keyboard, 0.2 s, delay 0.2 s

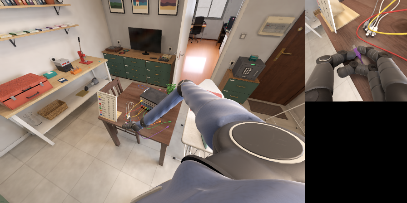R -272 970 664, -51 66 56, 84 22 50, 0, tips 0 -12 167, 15 12 176, -15 -25 119. Base. Camera 1731, 0 69 72, 100 0 0

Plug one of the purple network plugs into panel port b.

> a6 r7 w4 k3 q2 j1
